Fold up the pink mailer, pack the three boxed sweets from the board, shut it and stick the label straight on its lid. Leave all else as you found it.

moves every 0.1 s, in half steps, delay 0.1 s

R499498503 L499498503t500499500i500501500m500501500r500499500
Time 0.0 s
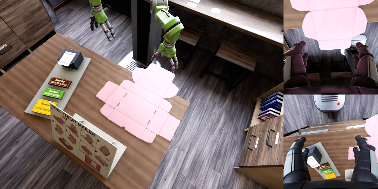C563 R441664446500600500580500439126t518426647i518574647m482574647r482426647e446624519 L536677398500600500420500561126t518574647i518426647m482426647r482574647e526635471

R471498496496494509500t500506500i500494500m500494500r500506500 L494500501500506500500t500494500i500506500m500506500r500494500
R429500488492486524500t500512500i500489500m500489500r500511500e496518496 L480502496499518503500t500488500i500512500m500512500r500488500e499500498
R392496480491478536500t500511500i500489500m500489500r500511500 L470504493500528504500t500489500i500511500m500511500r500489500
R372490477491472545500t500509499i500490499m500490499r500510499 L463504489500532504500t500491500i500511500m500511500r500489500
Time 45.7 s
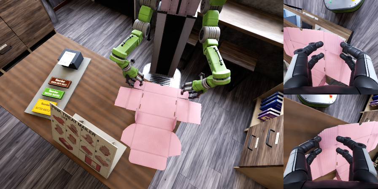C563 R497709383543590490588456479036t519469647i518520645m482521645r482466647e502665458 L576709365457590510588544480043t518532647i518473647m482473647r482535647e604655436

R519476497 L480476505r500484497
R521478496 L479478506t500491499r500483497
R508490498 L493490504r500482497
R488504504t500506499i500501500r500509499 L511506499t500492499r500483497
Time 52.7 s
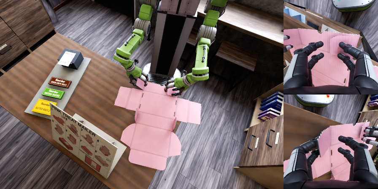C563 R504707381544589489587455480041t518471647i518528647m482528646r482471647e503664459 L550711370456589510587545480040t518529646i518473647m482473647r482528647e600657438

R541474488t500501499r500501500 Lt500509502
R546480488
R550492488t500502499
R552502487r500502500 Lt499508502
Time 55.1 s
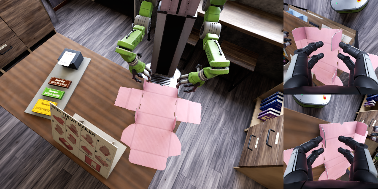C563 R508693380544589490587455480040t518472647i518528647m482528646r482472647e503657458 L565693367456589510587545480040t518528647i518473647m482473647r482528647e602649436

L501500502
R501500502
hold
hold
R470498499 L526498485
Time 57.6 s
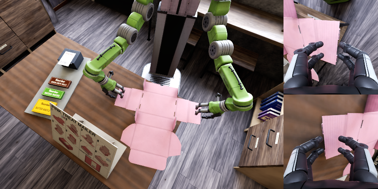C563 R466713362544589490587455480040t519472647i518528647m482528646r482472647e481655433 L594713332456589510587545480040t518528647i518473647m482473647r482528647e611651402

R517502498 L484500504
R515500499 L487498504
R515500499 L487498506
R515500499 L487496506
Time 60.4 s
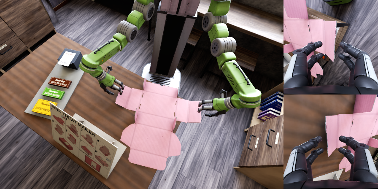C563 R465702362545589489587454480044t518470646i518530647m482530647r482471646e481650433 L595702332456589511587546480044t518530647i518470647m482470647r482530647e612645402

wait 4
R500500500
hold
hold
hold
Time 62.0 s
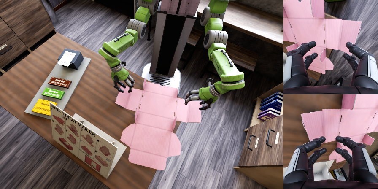C563 R483691360526592471593468482025t518479646i518520646m482520646r482480645e496656446 L573687337472596501593528478079t518548647i518453647m482453647r482547647e600642411

R586506529469508527500 L379512531490500485500r500501500
R575506547468508530500 L380512533490498485500
R560508566470508529500 L386528532490498485500
R547510581469508527500 L400548528490500485500
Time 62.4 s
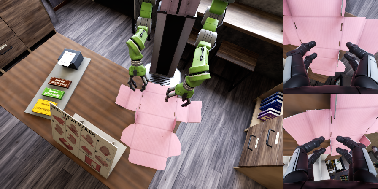C563 R500692364505587450597483481029t518477647i518522646m482523646r482477647e507664467 L548690343484599495596514477080t518548647i518452647m482452647r482548647e588645415

R536510589469508527500 L436580519490500485500
R530508586472508525500 L470600508491498487500
R519506555482506518500 L495572503494500492500
R508504521 L503528501495500498500
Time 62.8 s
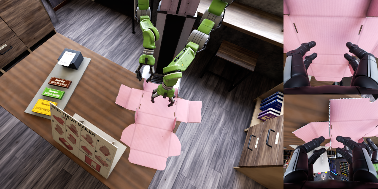C563 R507692379488575435598496478029t518477647i518522646m482523646r482477647e504665496 L533702346495599490597503477080t518548647i518452647m482452647r482548647e580650416

hold
hold
hold
hold
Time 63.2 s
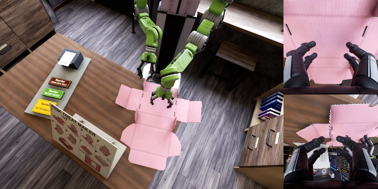C563 R508693383483571431597500477029t518477647i518522646m482523646r482477647e501665500 L533708346497599487597500477080t518548647i518452647m482452647r482548647e580652417

hold
L503500501
hold
hold
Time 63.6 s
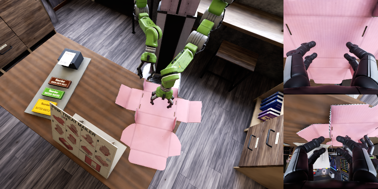C563 R508693383483571431597500477029t518477647i518522646m482523646r482477647e501665500 L533708346497599487597500477080t518548647i518452647m482452647r482548647e580652417

hold
R498516501e501486506 L501510502e499490498
R498532501500498500500e503488510 L501524502e499494498
R498540501e503498510 L498530501
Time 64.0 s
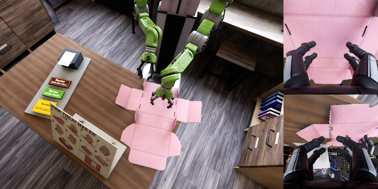C563 R508694383483571431597500477029t518477647i518522646m482523646r482477647e501664500 L533709346497599487597500477080t518548647i518452647m482452647r482548647e580651417

R499540503t500503500i500497500m500498500r500504500 L499532503500500500500
R501524502t500505500i500495500m500495500r500506500 L498528501
Rt500505500r500506500 L501528502
Rt500505500i500495500m500495500r500506500 L504524503
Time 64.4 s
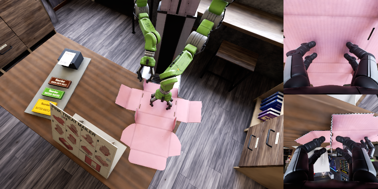C563 R508702383484571431597500477024t518480647i518520647m482521646r482480647e502664501 L533715346497599487597500477079t518548647i518453646m482452647r482548647e580652417

Rt500505500i500495500m500495500r500506500 L504524503
R503500496t500505500i500495500m500495500r500506500 Lt500499500i500498501
Rt500505500i500495500m500495500r500506499
R503500496t500505500i500495500m500495500r500506499 Li500497501
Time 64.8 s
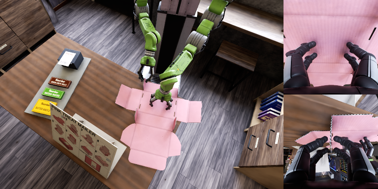C563 R508702383484571431597500477012t518486647i518514647m482515646r482487647e501664501 L532715346496599487597501477079t518549647i518453646m482452647r482548647e580652416

Rt500505500i500495500m500495500r500506500
R501500497t500505500i500495500m500495500
R501500497t500505500i500495500m500495500r500504500
Rt500500499i500499500m500495500 Li500497502
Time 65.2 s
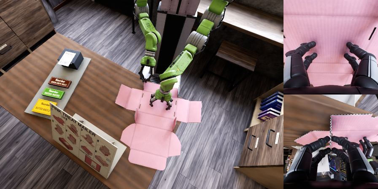C563 R508702383484571431597500477001t518492647i518509647m482509647r482493647e501664501 L533715346496599488597501477079t518548646i518453646m482452647r482548647e580652416

R501500497t500505497i500492496m500493497r500508496 Li500496502
Rt500510495i500484492m500487493r500515492 Lt500498501
Rt500515493i500480489m500482489r500520489
Rt500514493i500481490
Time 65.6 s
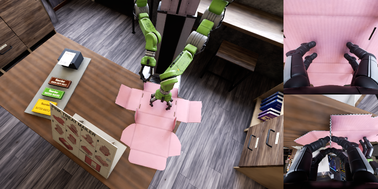C563 R509702383484571431597500477000t518493646i518508646m482506646r482495646e501664501 L533715346496599488597501477079t518548646i518453646m482452647r482548647e580652416

Lt500499500i500496501
R500500496
Li500495501
R498500496
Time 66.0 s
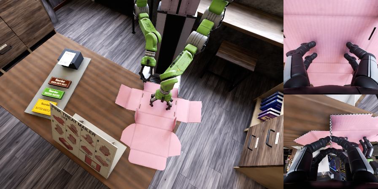C563 R509701383484571431597500477000t518494646i518507646m482506646r482495646e501664500 L533715346496599488597501477079t518548646i518453646m482452647r482548647e580652416

hold
hold
hold
R499494489
R496486479 Li500494502
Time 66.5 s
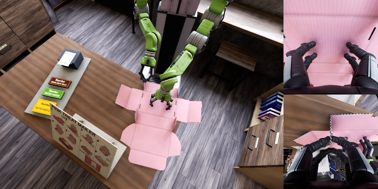C563 R509701383484571431597500477000t518494646i518507646m482506646r482495646e502664500 L533715346496599488597501477079t518548646i518453646m482452647r482548647e580652416

R495482471
R493482468
R491482464 Li500494501
R490484458
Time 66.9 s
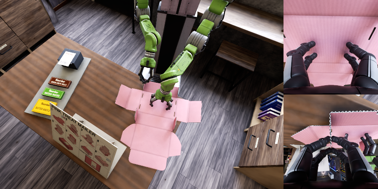C563 R507698378484571431597501477000t519494646i518507646m482506646r482495646e503665496 L533715346495599488597502477081t519548646i518450647m482452647r482548647e580652416

R491488455 Li500497500
R491494455 Li500499500
R491502455
R491508455 Li500500501
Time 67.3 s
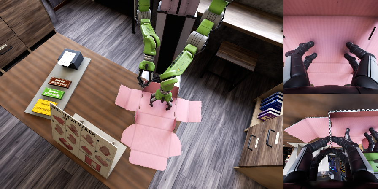C563 R506696371484571431597500477000t519494646i518507646m482506646r482495646e506667488 L532715346496599487597501477083t519548646i518448647m482452647r482548647e580652416

R492514457 Li500501501
R494518461 Li500502501
R494522465 Li500503501
R494524470 Lt500499501
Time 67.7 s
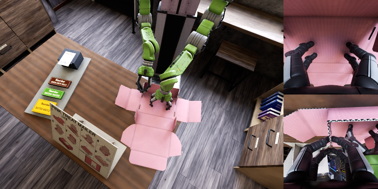C563 R504699361484571431597500477000t518494646i518507646m482506646r482495646e507668480 L532715346496599487597501477083t518548646i518448646m482452647r482548647e580652416

R494526474 Li500504501
R496522482 Li500505501
R499506498
R504488513t500510496i500485493m500487494r500514493 Li500506501
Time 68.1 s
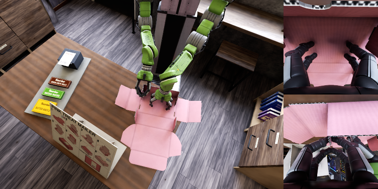C563 R503702357484571431597500477000t518494646i518507646m482506646r482495646e508669476 L532715346496599487597501477083t518548647i518449646m482452647r482548647e580652416

R505480524t500503499i500495498m500495498r500505498
R506482526t500499500i500501500m500501500r500499500 Li500507501
R504490518i500501500
R503496505t500499500i500501500m500501500r500498500 Li500508501
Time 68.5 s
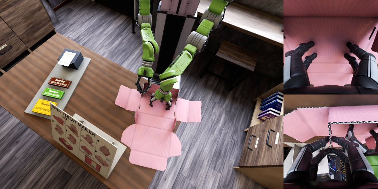C563 R504698362484571431597500477001t518492647i518509646m482508646r482494646e507668480 L532715346496599487597501477083t518549647i518449646m482452647r482548647e579652416

Rt500498500i500502500m500502500r500498500
R500496496t500494500i500506500m500505500r500493500
R497464486505500497500t500488500i500511500m500511500r500488500 Li500509501
R493434468512500496500t500488500i500512500m500513500r500486500
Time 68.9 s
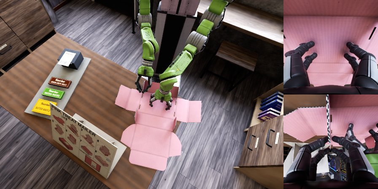C563 R504697362484571431597500477009t518488647i518513646m482511646r482489646e507668480 L532715346496599487597501477083t518549647i518449646m482452647r482548647e579652416

R484444437514500497500 Li500510501
R477474409514500497500 Lt499497500
R474496394514500497500 Li500511501
R470502392514500497500
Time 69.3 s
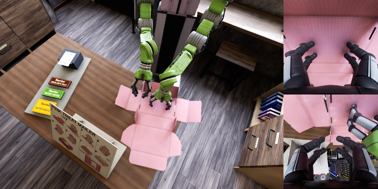C563 R500688347486577438597500477029t518478647i518523647m482522646r482478646e508665462 L532715346496599487597501477083t518549647i518450646m482452647r482548647e579652416

R470506392514500497500
R472510395513500496500 Li500512501
R476530407513500496500 Lt500496501
R481548422512500496500 Li500513501
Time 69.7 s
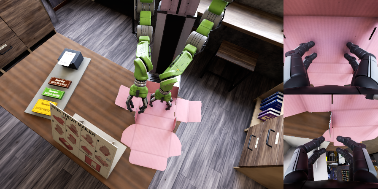C563 R495690328487583446597500477029t518477647i518523647m482523646r482477646e506657436 L532715346496599487597501478083t518549646i518450646m482452647r482548647e580652416

R488538454508500498500
Li500514501
hold
Lt500495500i500514501
